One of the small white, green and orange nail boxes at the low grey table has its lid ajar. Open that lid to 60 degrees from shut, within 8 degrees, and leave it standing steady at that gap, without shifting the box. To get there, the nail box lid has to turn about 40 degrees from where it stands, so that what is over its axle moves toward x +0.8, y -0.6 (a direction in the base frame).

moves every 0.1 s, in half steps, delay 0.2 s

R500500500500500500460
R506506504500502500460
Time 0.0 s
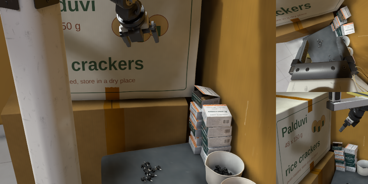C528 R502578461524578558597481486068

R517516509500506500460
R535532516498512500460
R554548525498518500472
R566562532498522500500
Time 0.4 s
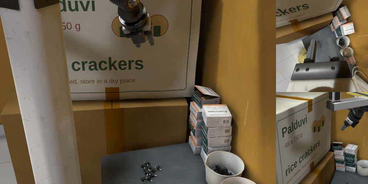C528 R506581463526578557596480482007

R572568535496524502500
R574570535496526502500
R576572535496528500500
R574574535496526500500
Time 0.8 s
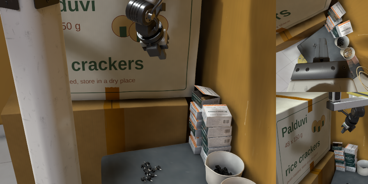C528 R521595470535579550592481466000

R573574537498526500500
R566572534498526500500
R560570532496524500500
R548558527498518502500
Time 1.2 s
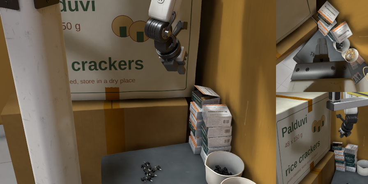C528 R537611477543580541584480449000

R531542518498514500500
R517524509498508500500
hold
hold
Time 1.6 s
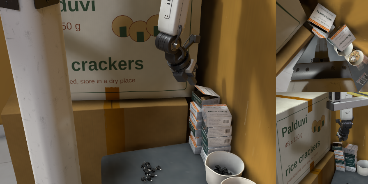C528 R544621482547581534578480441000

hold
hold
R502508502
R504520502
R506534504
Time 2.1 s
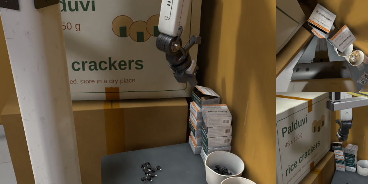C528 R544621482547581534578480441000

R508542505
R508544503
R506540504
R508530503
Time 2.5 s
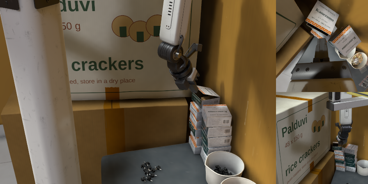C528 R546631483547581534578480441000

R510518503
R512508505
R514500505
R514490505
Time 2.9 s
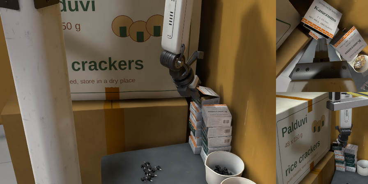C528 R548634484547581534578480441000

R510484503
R508480503
R510478503
R514476505
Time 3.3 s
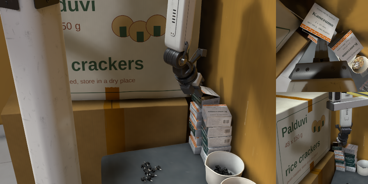C528 R551630484547581534578480441000

R514478505
R518478507
R520480507
R518482507
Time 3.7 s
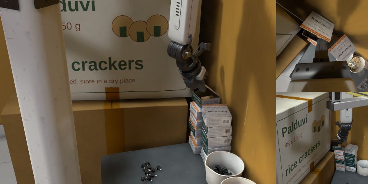C528 R554626486547581534578480441000

R516486505
hold
hold
hold
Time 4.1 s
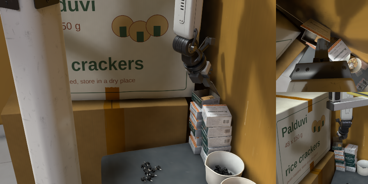C528 R557623486547581534578480441000

R490496495
R479488489
R467474480
R458458475502500500540
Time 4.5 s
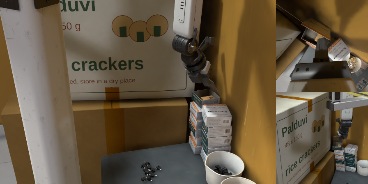C528 R554622485547581534578480441000

R456450471500500500540
R460448475500500500540
R471458480500500500539
R481472487
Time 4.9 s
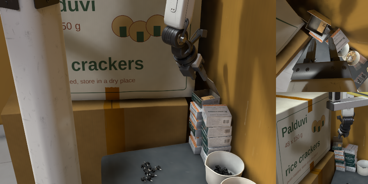C528 R546612480547581535578480441048

R489488493
R496496498
hold
hold
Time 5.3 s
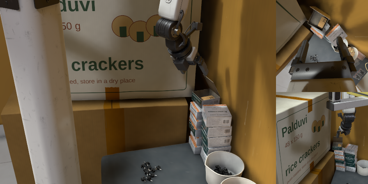C528 R543609478547581535578480441068

hold
hold
hold
hold
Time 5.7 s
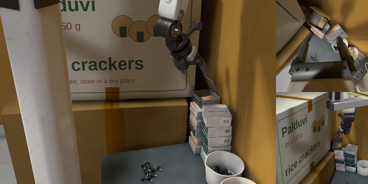C528 R543609478547581535578480441068

hold
hold
hold
hold
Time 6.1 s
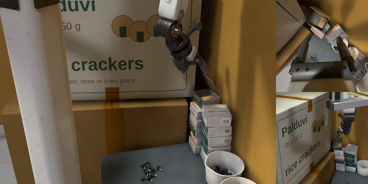C528 R543609478547581535578480441068

done
